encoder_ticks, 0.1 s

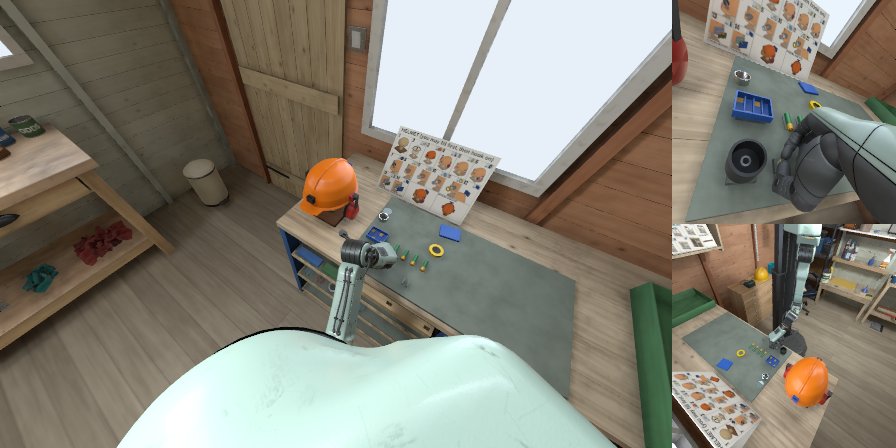R joints 49 1 118 -25 -91 47, 336 -404 25, 11 -2 -99, -19 -98 0, 0, tips 22 43 129, 25 67 131, 8 52 81, -13 49 72. Torso joints 586. Base. Head -36 52. Camera 91 -44 780, 50 -36 -78, -59 -81 0
2608,2064,3394,1764,1016,2585,0,22,43,129,25,67,131,8,52,81,-13,49,72,586,0,0,2048,1640,2636

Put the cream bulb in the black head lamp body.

2608,2066,3398,1764,1011,2582,0,23,48,127,26,63,129,8,53,78,-13,49,71,586,0,0,2048,1642,2636
